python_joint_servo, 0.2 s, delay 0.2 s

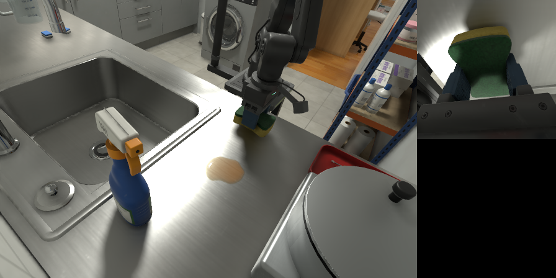R joints -33 0 142 0 38 -58, 235 94 953, 0 0 -100, 100 0 0, 50. Camera 709 251 1326, -61 -37 -70, -60 79 10
arm.servo_j([-0.572, 0.000, 2.475, 0.005, 0.667, -1.007])
arm.gripper.move(0.050)

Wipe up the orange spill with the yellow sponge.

arm.servo_j([-0.492, 0.239, 2.145, 0.003, 0.759, -1.084])
arm.gripper.move(0.046)
